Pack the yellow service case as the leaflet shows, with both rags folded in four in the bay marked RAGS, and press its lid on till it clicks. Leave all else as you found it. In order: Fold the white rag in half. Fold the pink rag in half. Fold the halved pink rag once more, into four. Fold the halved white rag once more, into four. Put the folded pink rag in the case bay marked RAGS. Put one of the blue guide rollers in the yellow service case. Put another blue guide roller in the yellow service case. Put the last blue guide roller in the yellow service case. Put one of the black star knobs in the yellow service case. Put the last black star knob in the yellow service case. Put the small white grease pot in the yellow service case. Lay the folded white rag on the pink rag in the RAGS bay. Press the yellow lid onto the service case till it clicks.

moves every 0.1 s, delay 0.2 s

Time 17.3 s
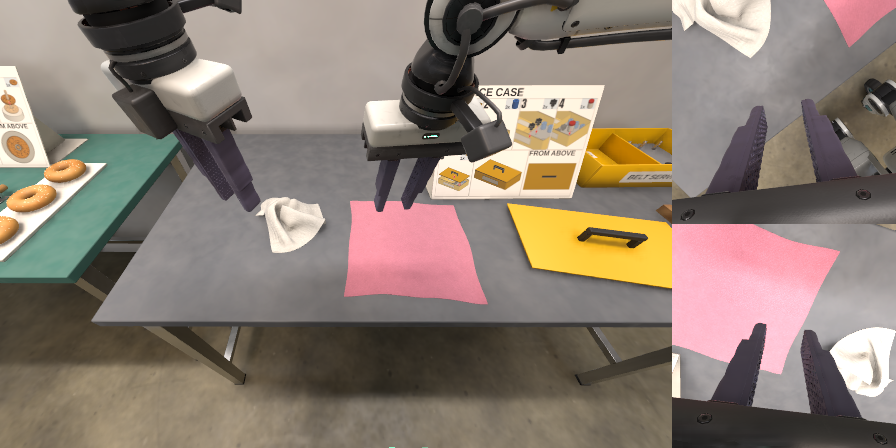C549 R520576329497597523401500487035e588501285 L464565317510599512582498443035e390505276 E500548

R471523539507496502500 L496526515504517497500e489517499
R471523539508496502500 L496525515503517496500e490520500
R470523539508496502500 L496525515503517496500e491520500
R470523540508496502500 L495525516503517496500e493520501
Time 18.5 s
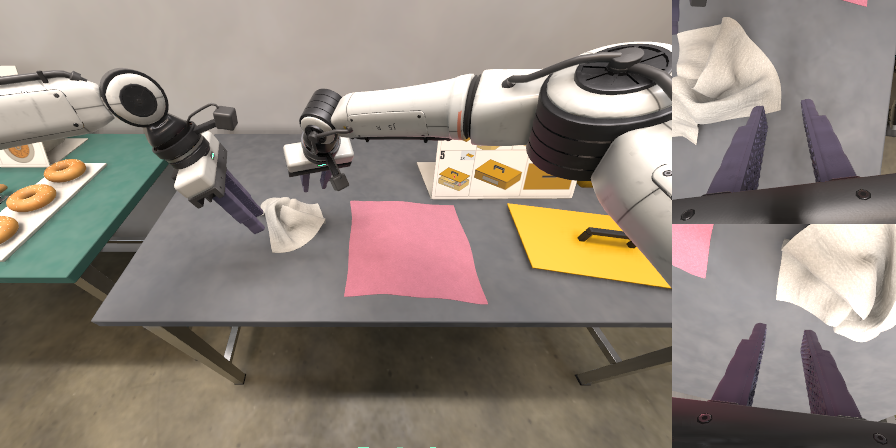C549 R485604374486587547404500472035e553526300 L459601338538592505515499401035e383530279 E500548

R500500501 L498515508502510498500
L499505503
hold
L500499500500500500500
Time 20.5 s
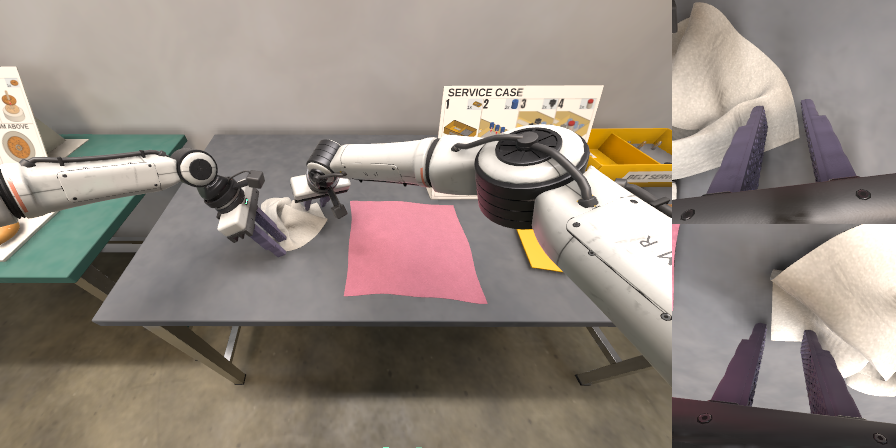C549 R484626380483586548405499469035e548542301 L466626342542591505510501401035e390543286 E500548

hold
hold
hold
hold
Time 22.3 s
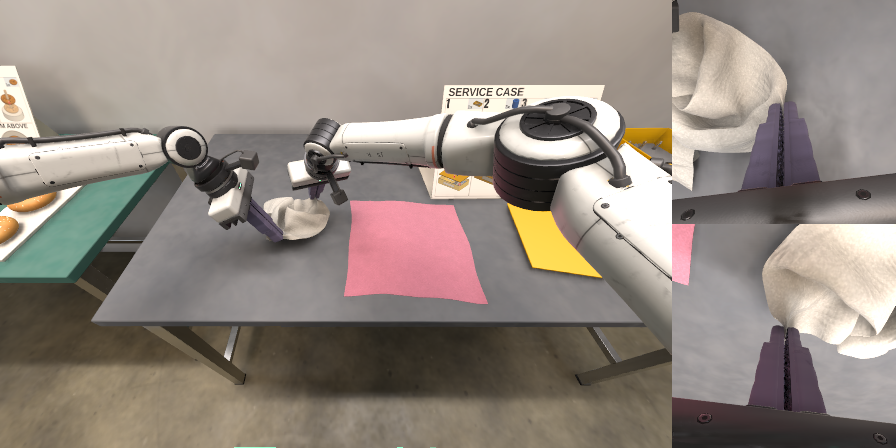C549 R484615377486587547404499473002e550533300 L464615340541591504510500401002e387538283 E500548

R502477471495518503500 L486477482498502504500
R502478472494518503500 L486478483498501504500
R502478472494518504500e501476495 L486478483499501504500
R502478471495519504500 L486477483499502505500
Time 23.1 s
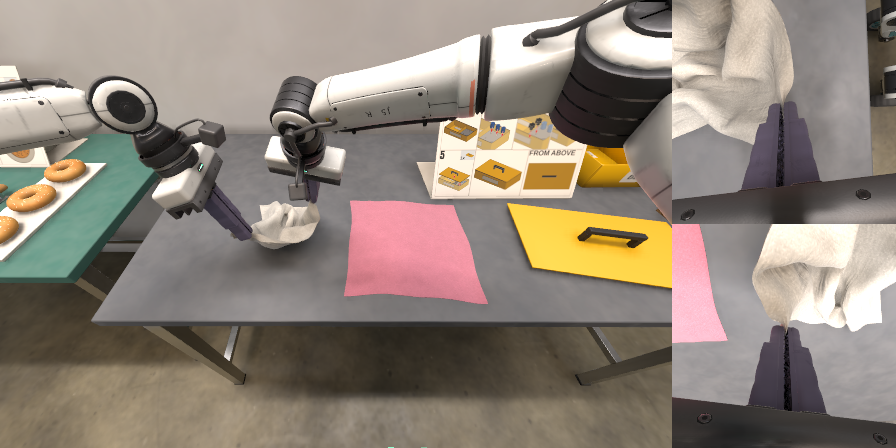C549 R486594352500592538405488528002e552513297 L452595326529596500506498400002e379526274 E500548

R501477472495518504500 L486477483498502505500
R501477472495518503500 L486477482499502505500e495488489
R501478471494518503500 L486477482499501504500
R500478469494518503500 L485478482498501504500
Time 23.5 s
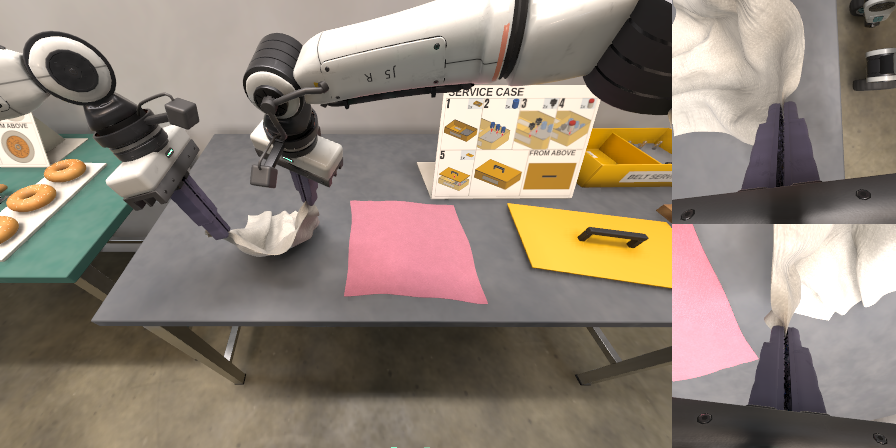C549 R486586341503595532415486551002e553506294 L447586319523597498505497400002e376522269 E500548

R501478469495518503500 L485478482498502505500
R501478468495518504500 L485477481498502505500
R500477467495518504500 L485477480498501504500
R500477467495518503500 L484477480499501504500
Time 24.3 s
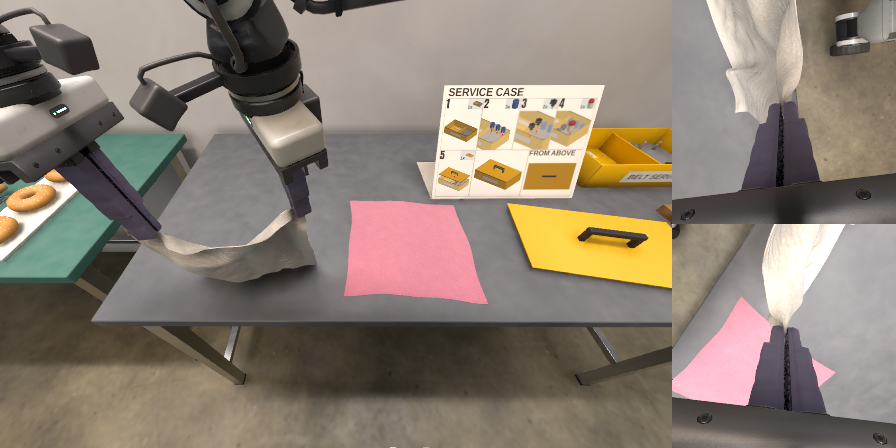C549 R486566312506599514456490589002e556492286 L433566302511599495501495400002e371517258 E500548

R500477465495518504500 L483477479498501504500e497493488
R499478465494518503500 L483478480498501505500
R499482468494517503500 L484482481499501505500
R500497475496513502500 L488497485500501503500
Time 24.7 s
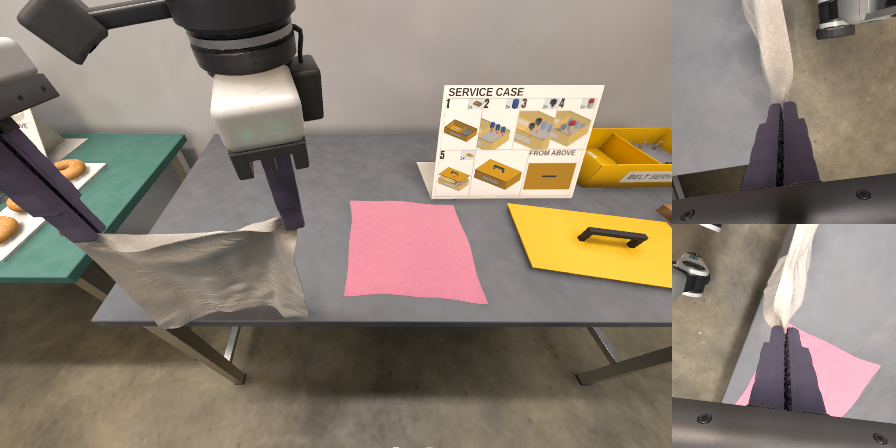C549 R486554295502600505486496599002e559486281 L425554292504600492500492400002e369515253 E500548

R500514484497509501500 L492514491501501502500
R501532494498505501500e501505505 L495532497502501502500
R502544502 L497545503504500501500
R502546509 L498546509504500501500
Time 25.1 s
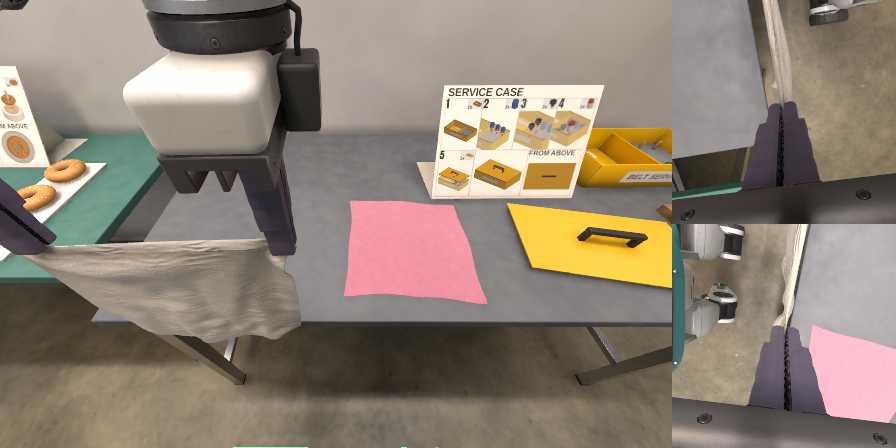C549 R485557287500600500500500600002e560485280 L421557288501600494499494400002e366519248 E500548

R502541516 L498541516504500501500
R503530530 L498530529
R503520543501500499500 L498519542e508494521
R503516549 L499515549e512490528
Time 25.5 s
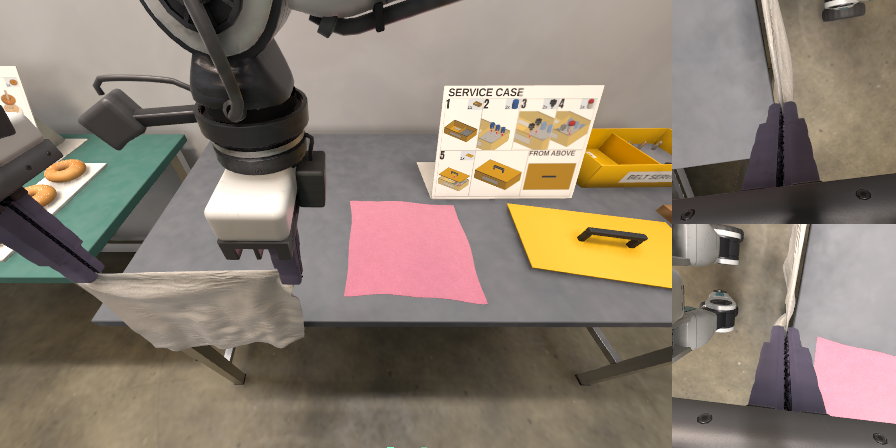C549 R485575292499600499501501600002e559492286 L421575293501600499499499400002e365525248 E500548

R503515550503499499500 L498514550e514494530
R502515550505499499500 L498515550e516494530
R502515550506500499500 L498515550
R503515551507500499500 L498515550
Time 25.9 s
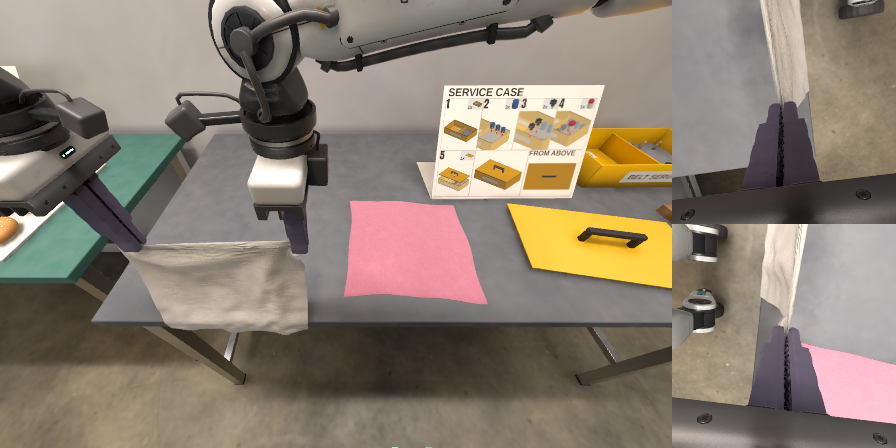C549 R485581315499600502501498600002e556500291 L421581315501600499499499400002e371521261 E500548

R503515551507499499500 L499516549
R503516550508499499500e488513505 L498516549
R503516550508500500500 L498516550
R502515551508500500500 L498516550
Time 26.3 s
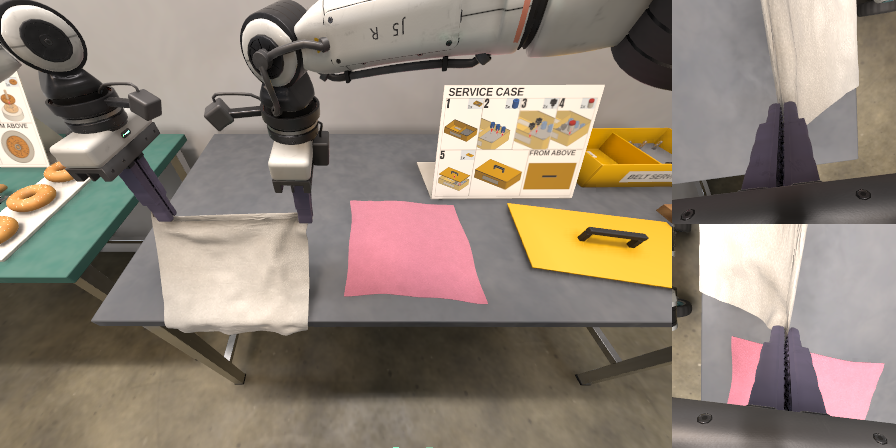C549 R485588335500599511501489599002e551506294 L422587336501600499499499400002e380521274 E500548

R503515551508500499500 L499516550e533505531
R503515551509499499500 L499516549
R502514547508499499500 L498514546
R502509530506500499500 L498510529
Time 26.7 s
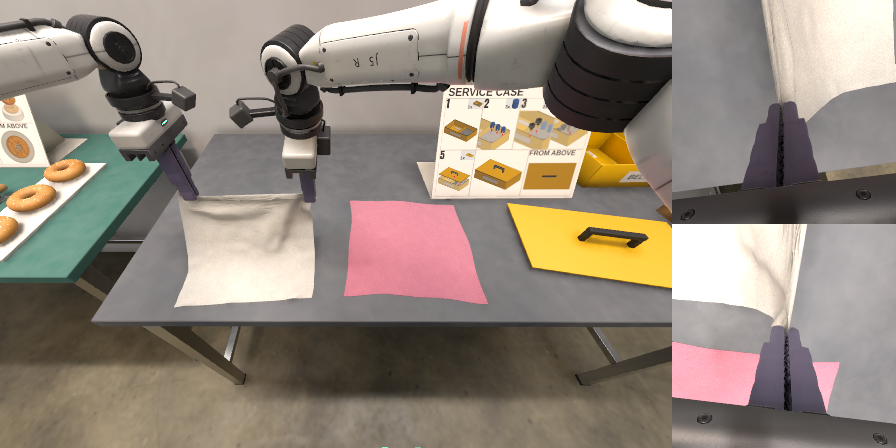C549 R486594357499598521501479598002e545516297 L422594357501600499499499400002e395524288 E500548

R503504512 L498505511
hold
hold
hold
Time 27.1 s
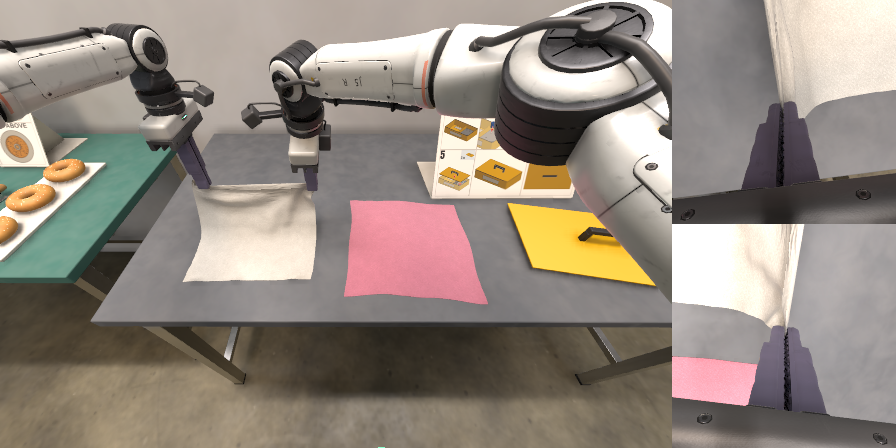C549 R486596364499597526502474597002e542519297 L422596365500600500499500400002e402527293 E500548

hold
hold
hold
R501508487496499499500 L495509486
R499515472492498498500 L493517471500499501500
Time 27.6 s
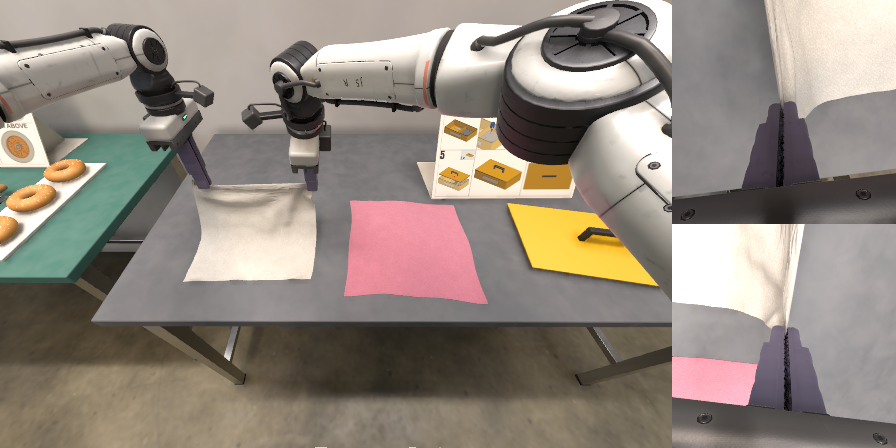C549 R486596364499597526502474597002e542519297 L422596365500600500499500400002e402527293 E500548

R498518466491498498500 L492519464e465501475
R499518467491499498500 L493519464500499501500e470500476
R501519469492499499500 L494520467500499501500
R501520471493499499500 L493521470
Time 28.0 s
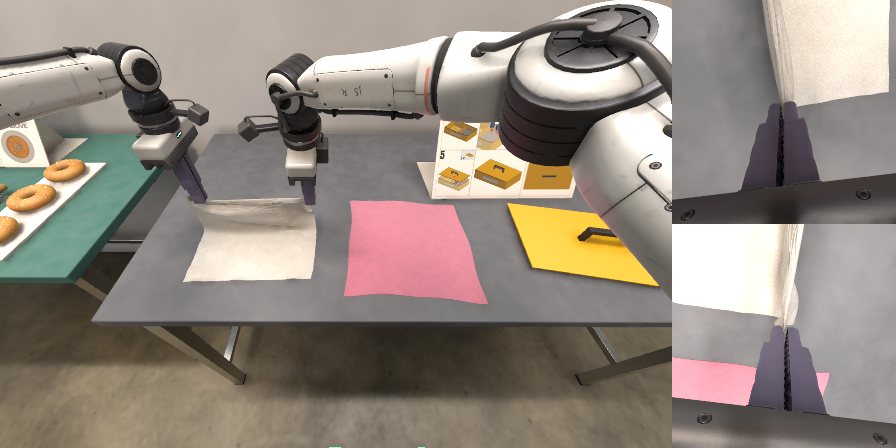C549 R484602352500599515500485599002e543520298 L420602353500600501500501400002e388527283 E500548

R501521473494499499500 L493522471
R501521474495499499500 L493522472
R501520476496500499500 L493521474
R501520477496500498500 L494520476
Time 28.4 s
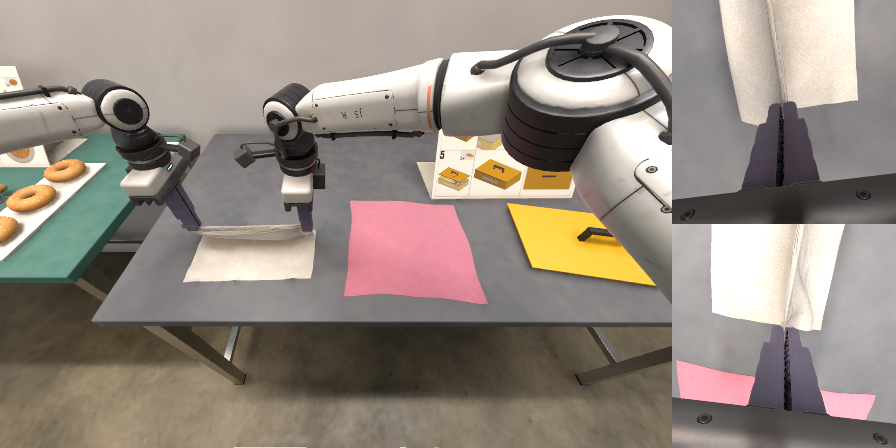C549 R483610339500600506499494600002e545523298 L419610340500600501500501400002e379530275 E500548

R502519479e498502500 L494520477
R502518481498499499500 L494519479
R502515484 L494516482e493502490
R503514486 L494514485
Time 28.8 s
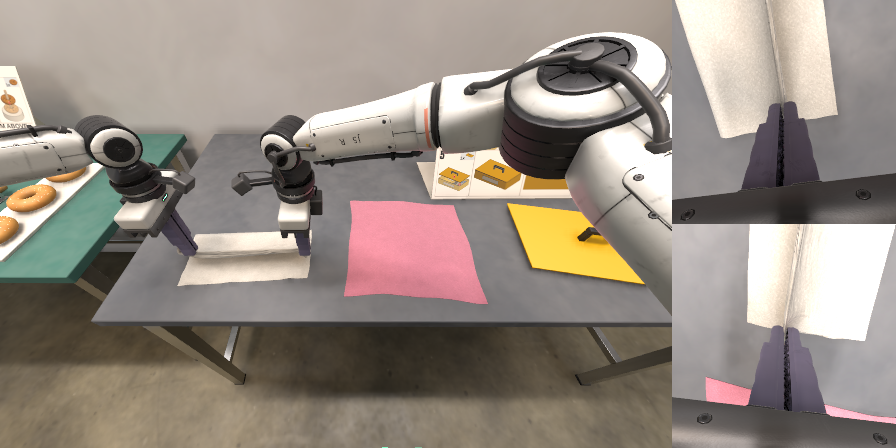C549 R482619328500600501499499600002e545524299 L417619328501600501500501400002e374533269 E500548

R504509492 L495509491
R504504498
hold
hold
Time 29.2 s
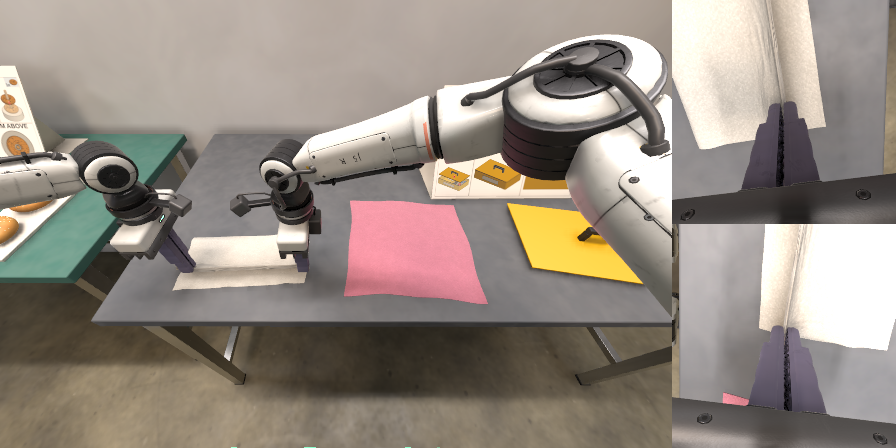C549 R481622324499600500499500600002e545525299 L417622324501600500500500400002e372534267 E500548

R504502501500500498538 L496502500500500502538
hold
hold
hold
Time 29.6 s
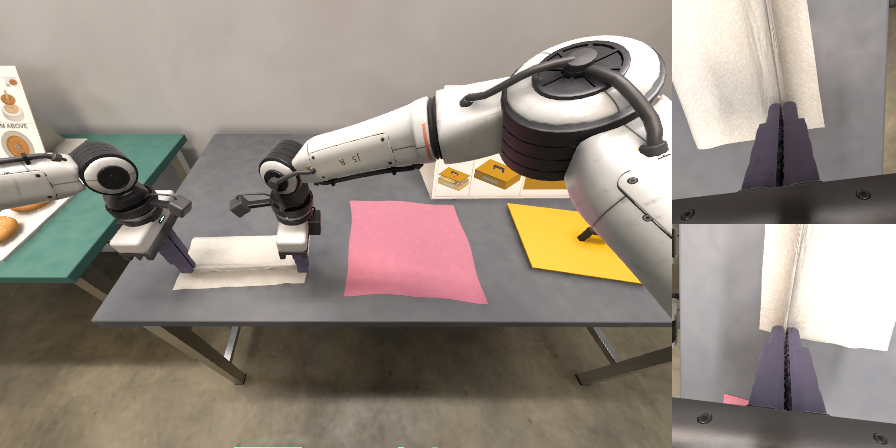C549 R481622324500600500499500600002e545525299 L417622324501600500500500400002e372534267 E500548

hold
hold
hold
hold
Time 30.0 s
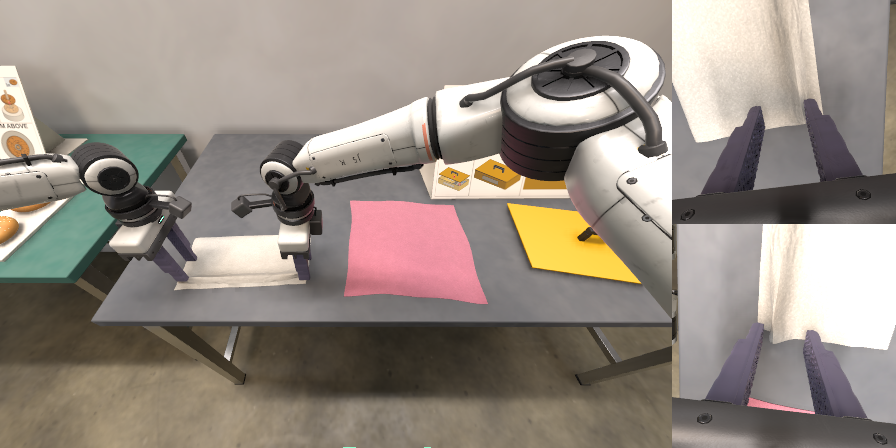C549 R482623325501600500499500600040e545525299 L416623324499600500500500400040e373534267 E500548

R500496500 L500497500
R500478500 L500478500
R501459500 L502458500
R507456499 L508455499
R516464498500500500495 L516464498500500500495
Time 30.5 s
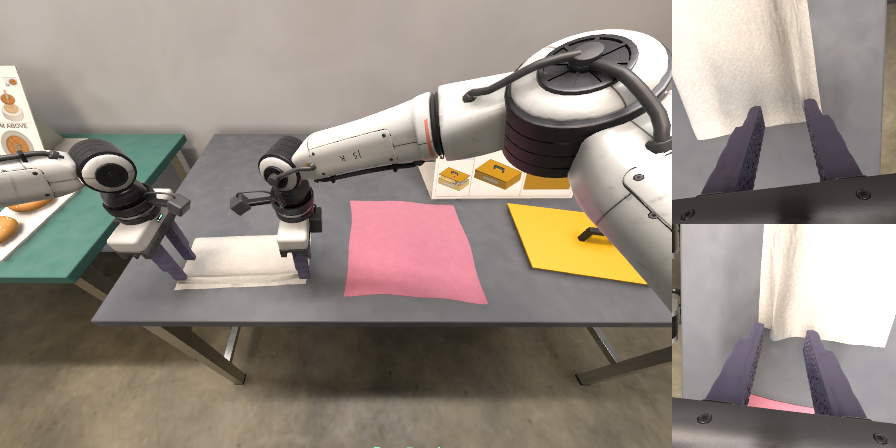C549 R482613325501600500499500600040e547520298 L416613324499600501500501400040e372531265 E500548

R530480496500501500500 L531480497e510488513
R542493493 L544494496e517488522
R549500492499502500500 L550501495
R551502492e544490492 L552502495500501500500
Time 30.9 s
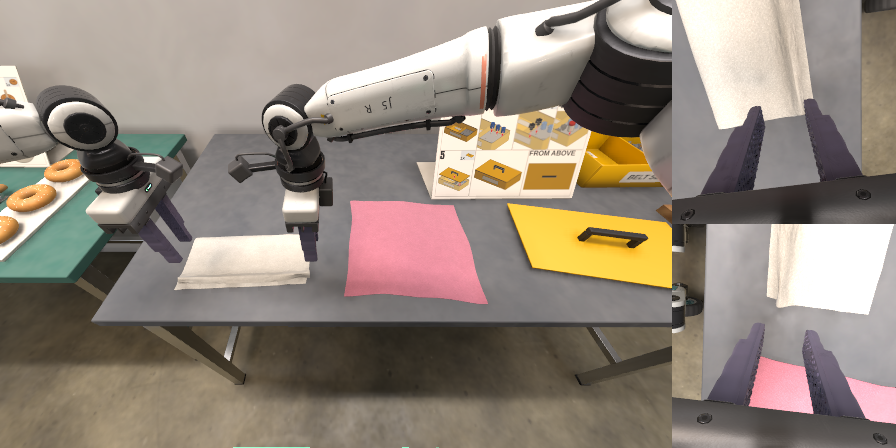C549 R494603323501600501500499600035e560511296 L429603323499600501500501400039e376526270 E500548

R550502492499502499500 L552502495
R550502492500502499500 L552502495
R551502492500502499500 L552502495
R552502492499502499500 L553502495500501499500e536496526
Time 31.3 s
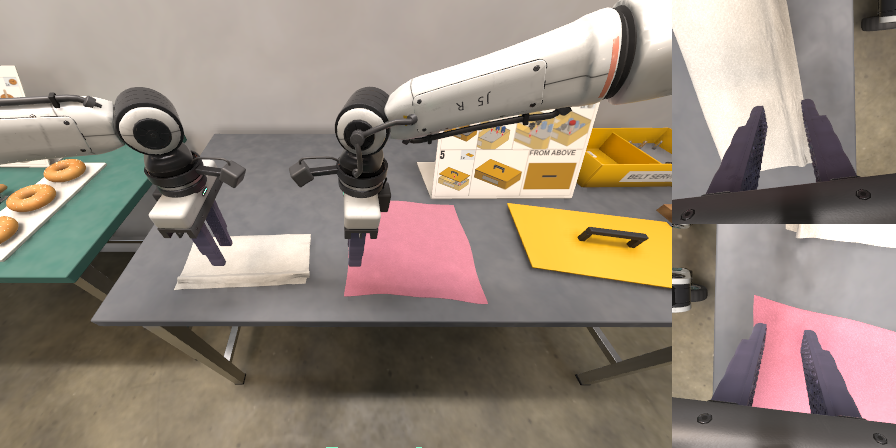C549 R513604319501600500503500600035e580507292 L448604321498600501499501400035e388524283 E500548

R551502492499502500500 L553502495e539494524
R551503492500502500500 L552502495
R551502492500502499500 L552502495
R550502492499502499500e542515473 L552502495500501499500
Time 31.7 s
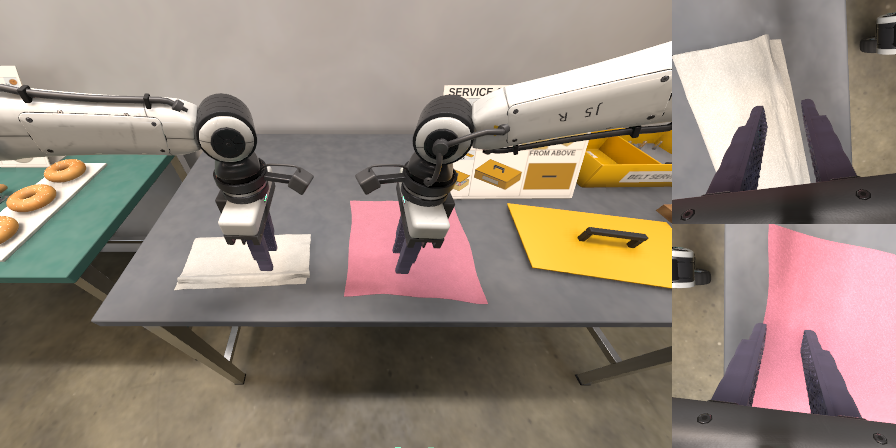C549 R539605315500600501506499600035e600508282 L474605318499600500499500400035e406523294 E500548

R550502492499502499500e543522470 L552503495
R551503492500502499500e539524467 L552502495
R551502492500502499500e535524464 L552502495500501500500
R551502491500502499500e531525462 L548502495
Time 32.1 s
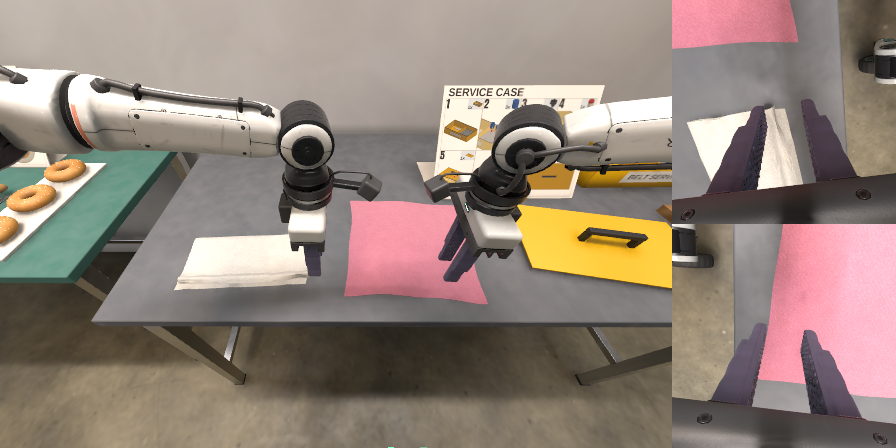C549 R558606312500600500509500600035e618517268 L495606316499600500498500400035e426524300 E500548

R551502492500502499500e526520461 L530501497
R547502492499502499500 L510500499501500499500
R528501495
R509500499500501499500
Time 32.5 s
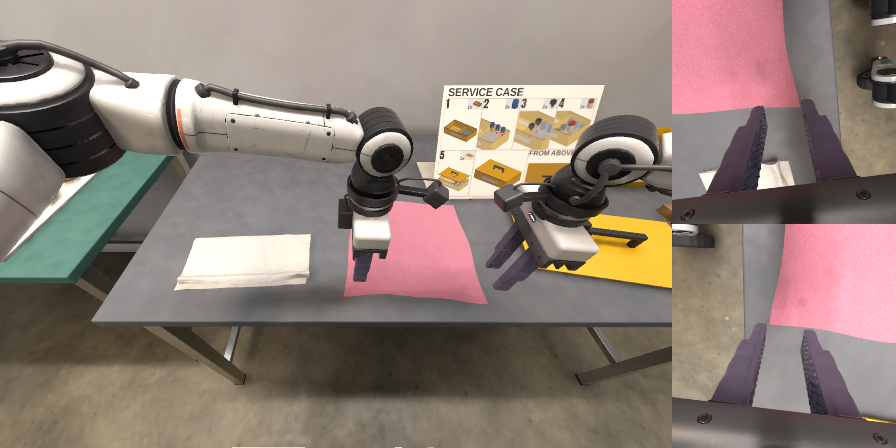C549 R580607308501600500512500599035e630526251 L511607314498600500497500400035e439525301 E500548

hold
hold
hold
hold
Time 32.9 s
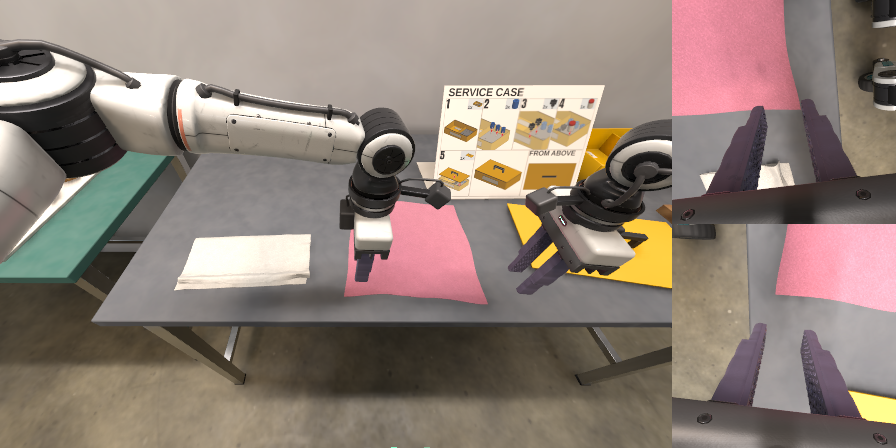C549 R585607307501600500513500599035e631527249 L511607314499600501497501400035e439525301 E500548

R492514501 L496514500500498500500
R484527501500500501500 L492528498500496500500
R480533501e493510519 L490534497499496499500
R481531501500501501500 L492531498500496499500
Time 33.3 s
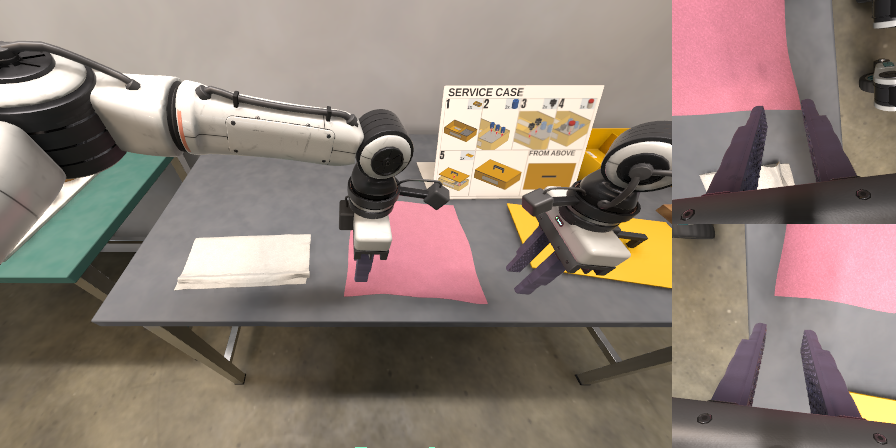C549 R583611307501600500513500599035e629527253 L510611314499600501499501400035e438528302 E500548

R486526501 L494526499500497500500
R493521501 L497521499500498500500
R497517500 L499517500e500505500
R499514500 L499514500
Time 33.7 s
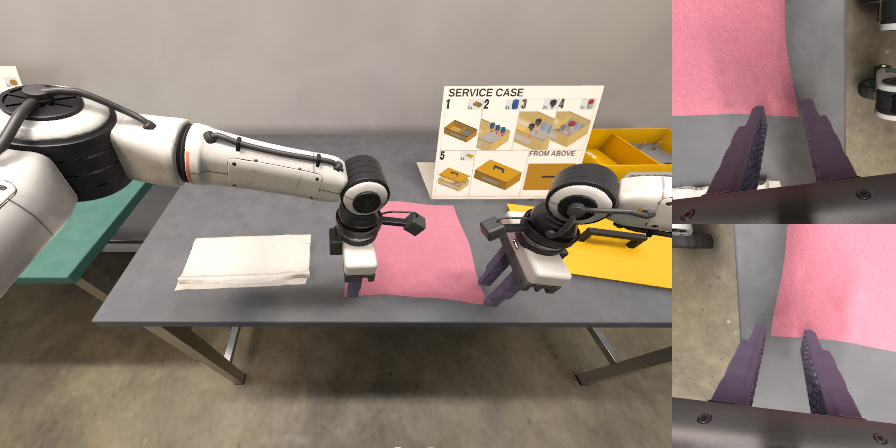C549 R576624308501600499514500599035e627531260 L507624313500600500504500400035e436535302 E500548

R501508500 L500507500
hold
R501504499
R501504499499500500465 L500503500499500500465
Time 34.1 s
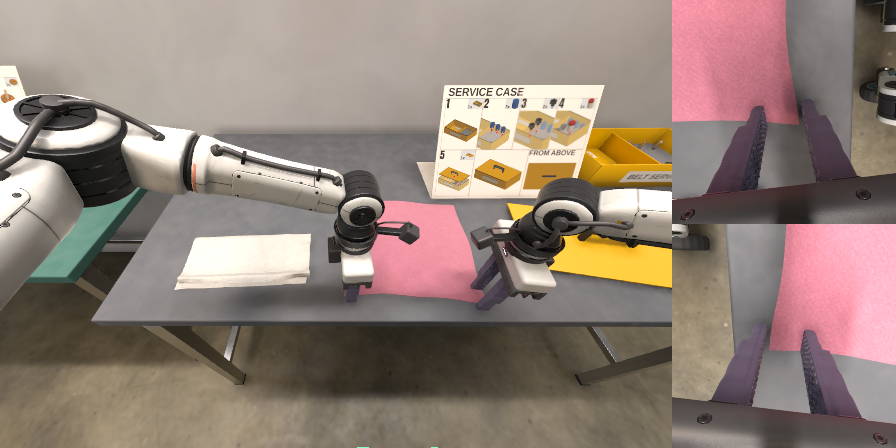C549 R576627308500600501514499599035e627532261 L507627313500600501505501400035e437535303 E500548

hold
hold
hold
hold
hold
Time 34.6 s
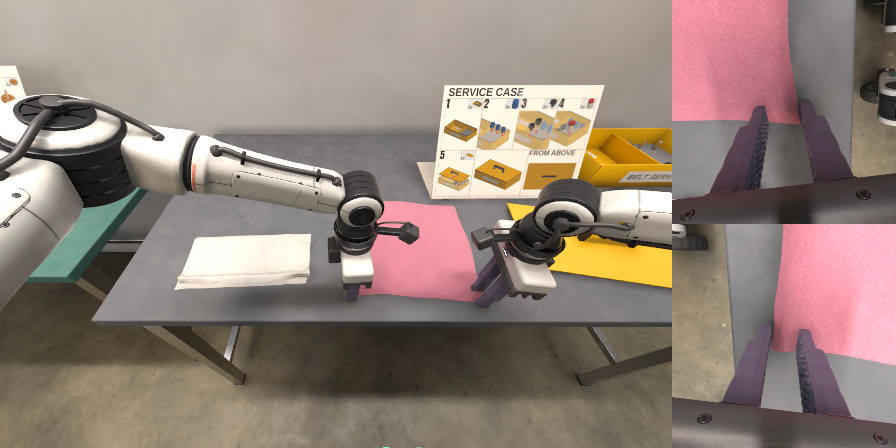C549 R576627308500600501514499599004e627532260 L507627313501600501505501400010e436535302 E500548

R501503497 L499502498
R501494497 L499493498
R501483498e503492494 L500483499
R500476500e502491495 L500476500
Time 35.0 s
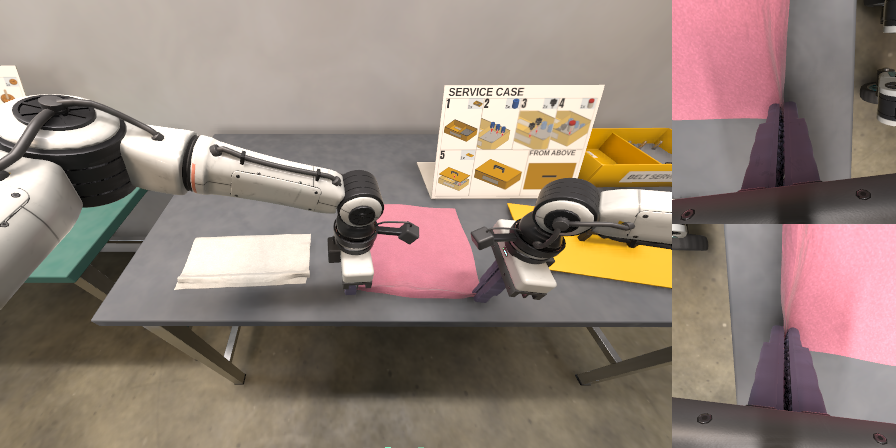C549 R576626307500600500514500599003e627532260 L506626313500600500505500400002e436534302 E500548

R500477499e502492495 L500476499
R500486500 L500486500
L500496500
hold
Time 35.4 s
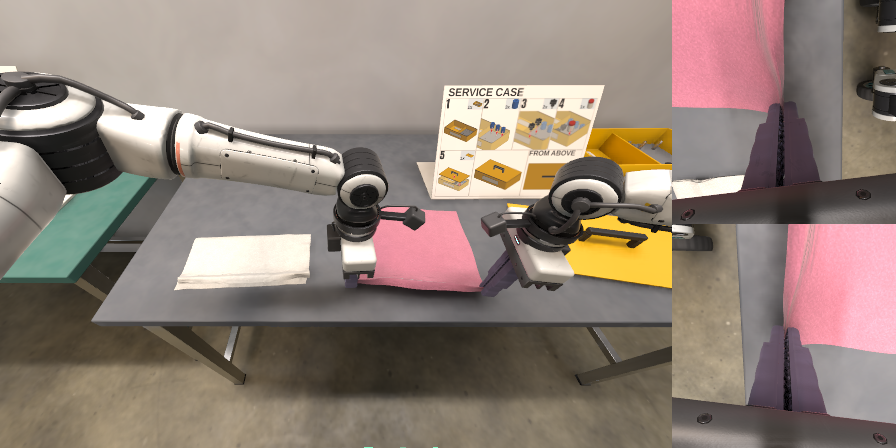C549 R576617308500600500514500599003e627529258 L506617313500600500505500400002e435530302 E500548

R500500500
R500498499 L500499500
R501483495502499500500 L501483494500501500500
R501462489504498500500 L503462487
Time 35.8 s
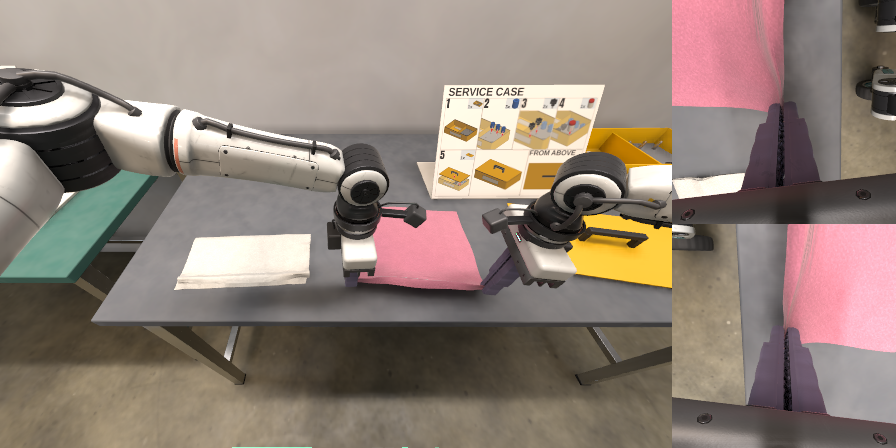C549 R576617307500600500514500599003e627529258 L507617313500600500505500400002e435530302 E500548

R502451485505497500500 L504450482500501500500
R502449485505497500500 L504449481500501501500e501471494
R502450485505497499500 L505450482499502501500e502470493
R502450485505497499500 L505450482e503473492
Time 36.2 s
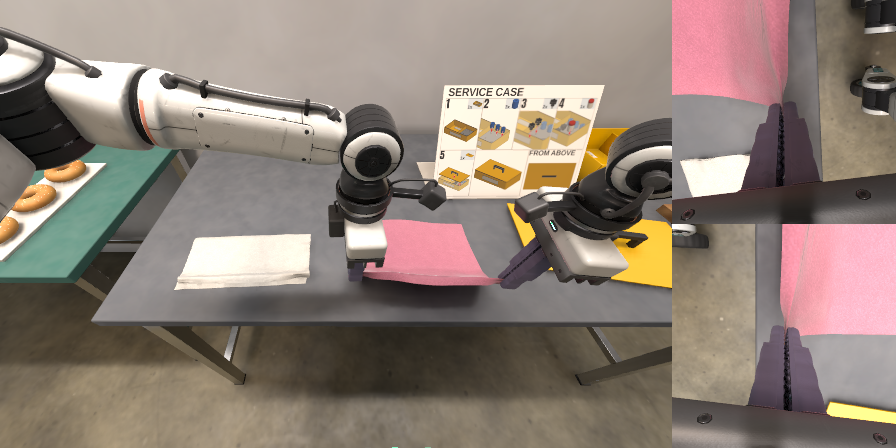C549 R576598302500600508510492599003e632527246 L508598306500600501503501400002e434519300 E500548

R501450484505498500500 L504450481500501500500e502474491
R501450484504498500500 L505450481500501500500e503474490
R502450484504497499500 L505450480
R502450483505497499500 L505451480499501501500
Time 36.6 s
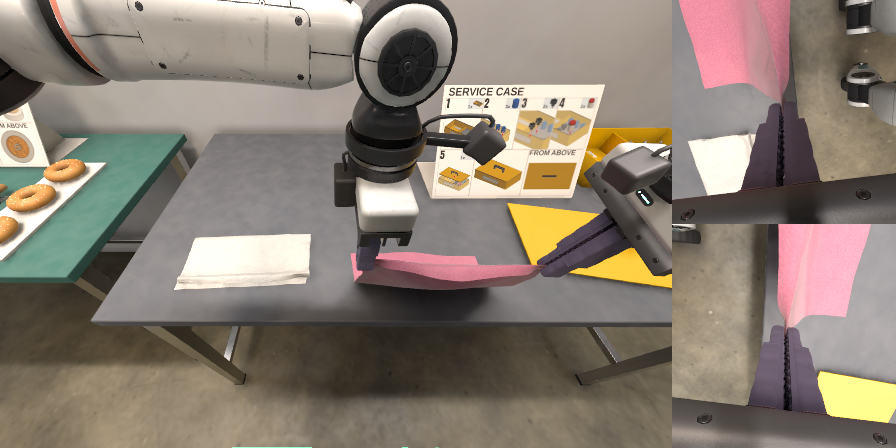C549 R577573294500599517506483598003e634526238 L510573297500600501501501400002e435507296 E500548

R501453483505497500500 L505454480500502500500
R501458484503498500500 L505459480500502500500
R501480489498498499500 L503481486
R500507495494499499500 L502508493e502499500
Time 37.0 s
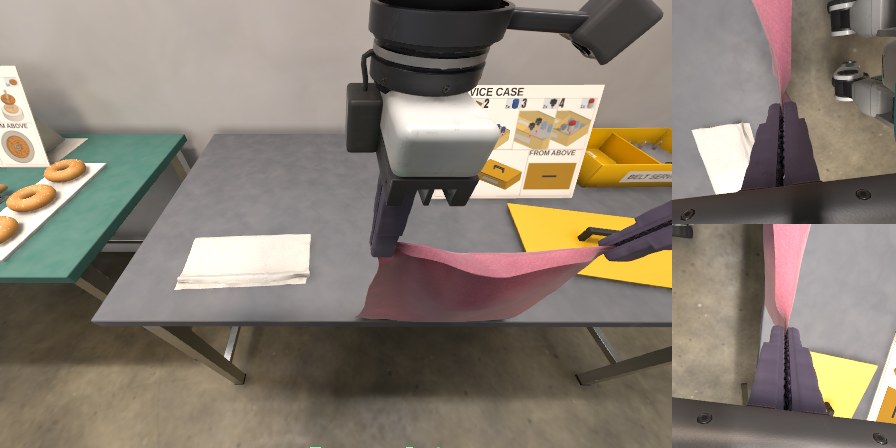C549 R578554287500597523502477597003e634524236 L512554288500600501499501400002e438498292 E500548

R500530500489500500500 L502531500e499509505
R500543502487500501500e500504505 L501543503e498517509
R500543509488499500500 L500543509e498520511
R500536517491500500500 L500536516e498519510
